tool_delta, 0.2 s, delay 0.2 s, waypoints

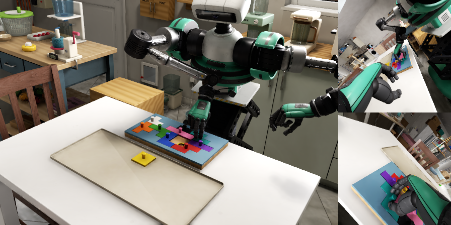R 148 695 1164, -5 100 -4, -38 -6 -92, 23, tips 15 28 125, 24 65 125, 6 66 126, -10 40 64, -21 40 57. L 411 576 1011, -26 96 12, 89 29 -36, 26, tips 15 -26 124, 24 -67 125, 6 -67 126, -9 -40 66, -21 -39 59. Base. Camera 737, 1 46 89, 100 -3 0

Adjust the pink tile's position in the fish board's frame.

R500501494500500500503t500498500i500502500m500502500r500500500l500499501 L500500500499500499500t500499500i500500500r500500499l500500500 B500500500
